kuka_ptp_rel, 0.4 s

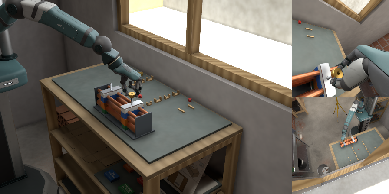R joints -42 46 72 25 1, 577 491 179, -2 1 -100, 75 66 -1, 14, tips 15 26 124, 15 65 125, 7 45 62. Torso joints 611. Base. Camera 1665 -190 853, -73 50 -47, 57 82 -1

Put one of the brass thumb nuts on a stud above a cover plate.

PTP_REL {A1 0.02, A2 0.85, A3 0.19, A4 -1.03, A5 -0.01}
GRIP(0.0)
